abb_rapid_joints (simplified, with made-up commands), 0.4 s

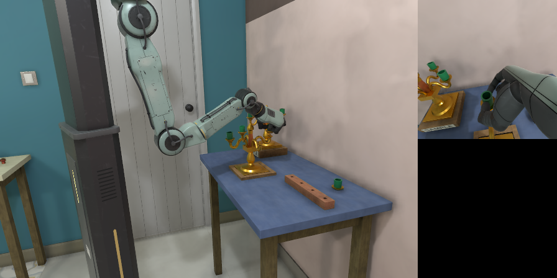R joints 16 4 113 13 -67 45, 652 -62 196, 44 51 -74, 71 -70 -6, 12, tips 23 34 129, 25 76 131, 8 54 76, -13 51 68. Torso joints 724. Base. Camera -294 -857 470, 58 78 -25, 80 -60 -5
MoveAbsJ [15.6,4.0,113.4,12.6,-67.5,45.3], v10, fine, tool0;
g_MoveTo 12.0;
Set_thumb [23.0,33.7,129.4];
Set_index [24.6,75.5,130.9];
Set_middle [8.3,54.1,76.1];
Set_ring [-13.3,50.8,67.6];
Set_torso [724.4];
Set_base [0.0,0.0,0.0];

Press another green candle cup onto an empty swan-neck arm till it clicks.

MoveAbsJ [15.1,4.1,113.0,12.4,-67.0,45.7], v10, fine, tool0;
g_MoveTo 0.0;
Set_thumb [24.9,55.1,118.7];
Set_index [28.0,53.6,118.2];
Set_middle [8.3,54.1,76.0];
Set_ring [-13.3,50.9,67.5];
